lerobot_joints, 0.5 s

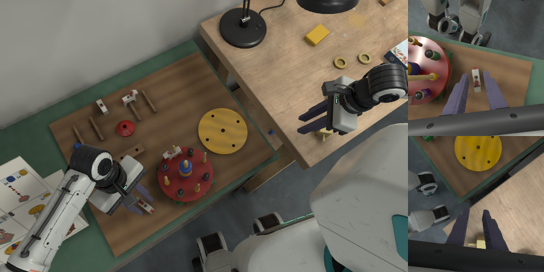R joints 115 61 -105 131 102 -73 8, 368 -173 153, 13 23 -97, 87 -50 0, 28. L joints 92 79 -97 119 107 -90 -104, 301 313 77, -26 -20 -94, -59 80 0, 32. Torso joints 339. Base. Camera 177 234 871, 31 -17 -94, -31 -95 7
{"right_j1.pos": 115.0, "right_j2.pos": 60.7, "right_j3.pos": -105.0, "right_j4.pos": 130.6, "right_j5.pos": 101.6, "right_j6.pos": -72.7, "right_j7.pos": 8.3, "right_grip.pos": 22, "left_j1.pos": 92.4, "left_j2.pos": 79.1, "left_j3.pos": -97.2, "left_j4.pos": 119.3, "left_j5.pos": 106.7, "left_j6.pos": -90.1, "left_j7.pos": -104.0, "left_grip.pos": 25, "t1.pos": 339.5, "forward.pos": 0.0, "left.pos": 0.0, "turn_left.pos": 0.0}

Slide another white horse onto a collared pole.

{"right_j1.pos": 114.9, "right_j2.pos": 60.7, "right_j3.pos": -104.8, "right_j4.pos": 130.6, "right_j5.pos": 101.7, "right_j6.pos": -72.8, "right_j7.pos": 8.3, "right_grip.pos": 22, "left_j1.pos": 92.1, "left_j2.pos": 78.3, "left_j3.pos": -102.8, "left_j4.pos": 118.4, "left_j5.pos": 104.0, "left_j6.pos": -85.2, "left_j7.pos": -105.5, "left_grip.pos": 7, "t1.pos": 338.7, "forward.pos": 0.0, "left.pos": 0.0, "turn_left.pos": 0.0}
